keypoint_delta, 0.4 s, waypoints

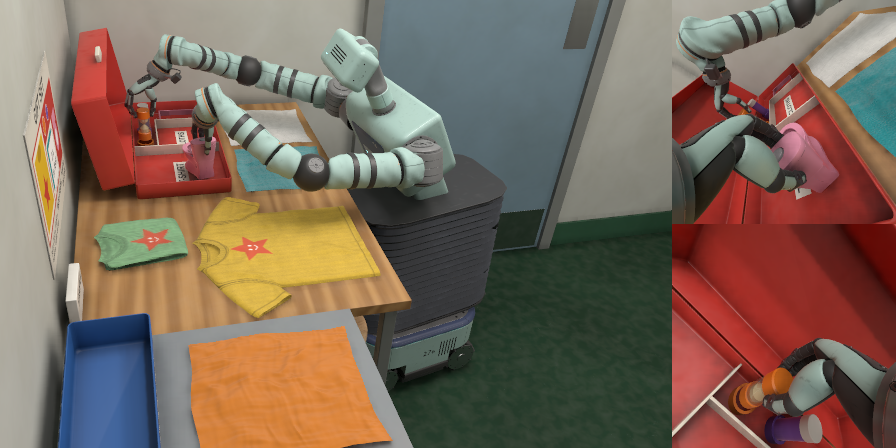R -494 777 1706, 0 100 0, -96 0 -29, 29, tips 12 16 105, 18 58 105, 3 58 105. L -294 783 1538, -3 100 6, 52 7 -85, 29, tips 13 -15 104, 18 -57 105, 4 -57 105. Base. Camera 1671, 4 55 84, 100 -7 0

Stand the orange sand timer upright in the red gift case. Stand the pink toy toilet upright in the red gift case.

R498505501486500495513499503t502516497i500490498m501493498 L499506503493499512508500488t500482496i500511497m499506498 B500500500
